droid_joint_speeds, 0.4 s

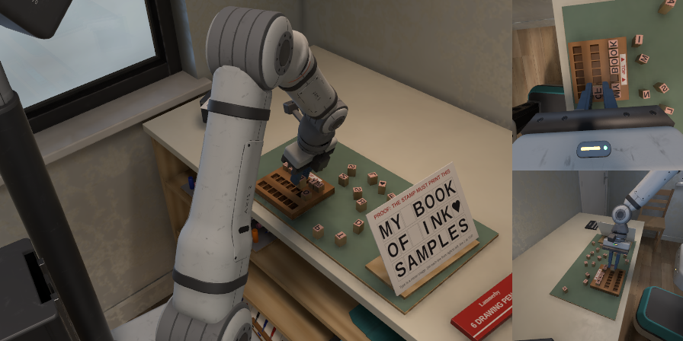R joints -33 26 114 33 36 89, 450 338 80, -5 35 -94, 99 14 0, 18. Torso joints 434. Camera -80 -481 876, 36 70 -62, 86 -51 -8

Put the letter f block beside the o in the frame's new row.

[0.00, 0.08, 0.03, 0.08, -0.09, -0.10, 1.00, 0.000]
